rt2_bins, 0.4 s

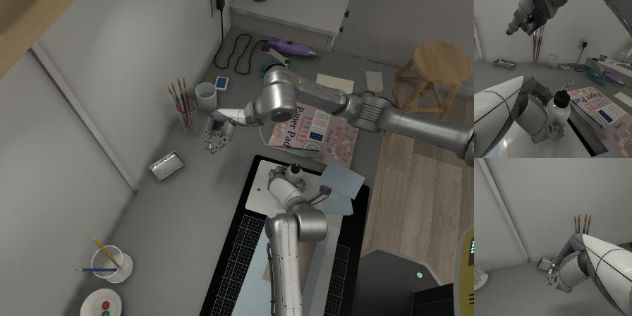R 791 -114 189, 25 61 -75, 91 -41 -3, 0, tips 17 39 134, 19 55 135, 7 49 67, -11 46 60. L 556 -169 65, -14 -71 -69, -98 20 0, 42, tips 13 -19 134, 25 -76 136, 7 -77 135, -11 -71 131. Camera 556 290 964, 17 -45 -88, -94 -35 0

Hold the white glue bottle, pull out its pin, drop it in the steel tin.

0 181 142 99 123 128 72 254 128 128 128 128 128 128 128 128 128 128 128 128 128 128 128 128 128 128 189 128 128 128 128 128 128 128 128 128 128 128 128
